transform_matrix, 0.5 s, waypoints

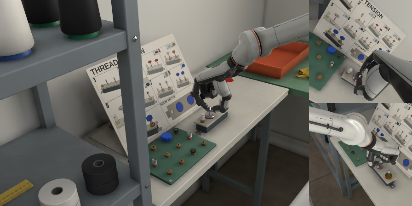R 541 -18 61, 0 -1 -100, 100 4 0, 10, tips 24 43 155, 25 85 157, 9 64 90, -14 61 80, -32 60 73. Base. Camera -41 831 656, 62 -62 -48, -72 -69 -5
matrix: -0.038 0.999 -0.001 0.541 0.999 0.038 -0.007 -0.018 -0.007 -0.002 -1.000 0.061; gripper: 0.010; thumb: 0.024 0.043 0.155; index: 0.025 0.085 0.157; middle: 0.009 0.064 0.090; ring: -0.014 0.061 0.080; little: -0.032 0.060 0.073
base: 0.000 0.000 0.000

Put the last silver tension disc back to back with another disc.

matrix: -0.037 0.999 -0.001 0.541 0.999 0.037 -0.006 -0.018 -0.006 -0.002 -1.000 0.044; gripper: 0.000; thumb: 0.025 0.050 0.153; index: 0.026 0.079 0.155; ring: -0.014 0.062 0.080; little: -0.031 0.060 0.073
